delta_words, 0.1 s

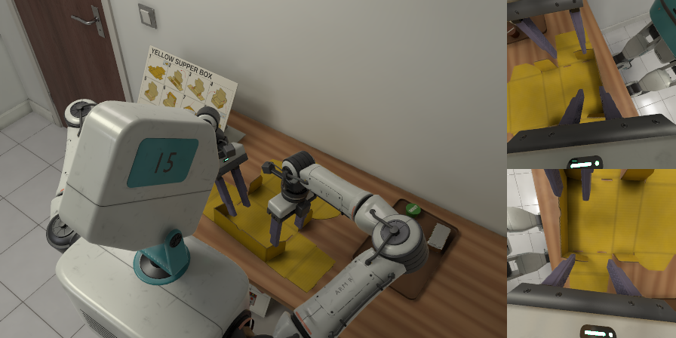R 92 991 720, -5 100 3, 75 1 66, 79. L -36 967 787, 30 89 -33, -75 0 -66, 38. Base. Camera 1064, 0 72 69, 100 0 0

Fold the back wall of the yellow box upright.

R right 1 down 6 tipright 1 close 1 L left 14 down 16 near 25 tipleft 1 close 6 B500500500
